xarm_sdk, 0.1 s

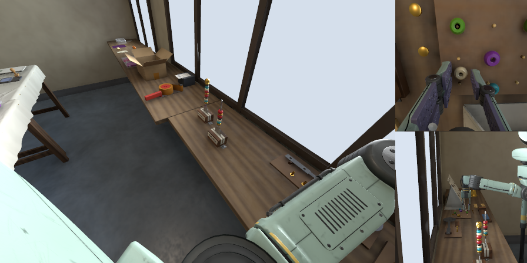R 395 -520 817, 0 0 -100, 84 -54 0, 29. Base. Camera 228 41 1336, 64 36 -68, 49 -87 0
arm.set_servo_cartesian([395.1, -519.9, 816.6, -179.9, 0.0, 57.7])
arm.set_gripper_position(209)
base.move(0.0, 0.0, 0.0)

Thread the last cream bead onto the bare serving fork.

arm.set_servo_cartesian([395.1, -519.9, 809.6, -180.0, 0.0, 57.7])
arm.set_gripper_position(88)
base.move(-0.1, 0.0, 0.0)
